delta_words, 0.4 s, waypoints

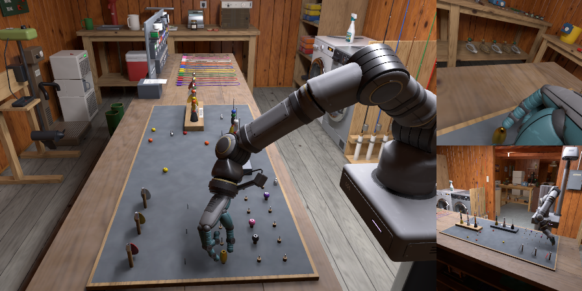R 11 495 472, 28 90 -34, -78 0 -62, 13, tips 13 21 104, 13 57 105, 5 37 62. Base. Camera 535, 0 46 89, 100 0 0

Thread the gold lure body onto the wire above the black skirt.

R right 2 down 4 near 2 cw 1 close 9t500505500i500492500m501499499 B500500500
